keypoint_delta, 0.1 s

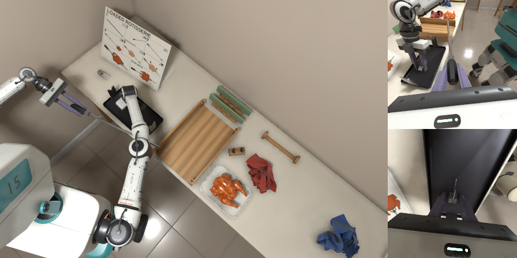R -270 1263 568, -22 96 20, -65 1 -76, 41. L -448 1106 452, 71 59 -38, -40 -11 -91, 27. Base. Camera 1286, 8 94 32, 100 -9 0

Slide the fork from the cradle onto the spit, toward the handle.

R500500500473500469526499531 L499500500513501524492495474 B500500500
